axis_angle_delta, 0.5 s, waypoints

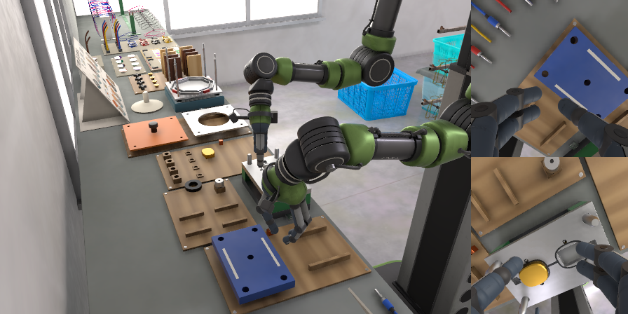R 502 -172 136, 0 1 -100, -39 -92 0, 59, tips 0 -38 145, 12 37 147, -12 37 147. L 597 169 166, 0 0 -100, 58 -82 0, 18, tips 0 18 145, 12 -17 146, -12 -17 146. Base. Camera 888 746 737, -28 -81 -52, -94 34 -3

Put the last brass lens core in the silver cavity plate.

right position: 6.1 -19.4 -5.6; rotation: -0.01 -0.01 -1.00 33.8; gripper: 5.9; thumb: 0.0 0.0 0.0; index: 0.0 0.0 0.0; middle: 0.0 0.0 0.0
left position: 0.0 0.0 0.0; gripper: 1.9; thumb: 0.0 0.0 0.0; index: 0.0 0.0 0.0; middle: 0.0 0.0 0.0
base: 0.0 0.0 0.0
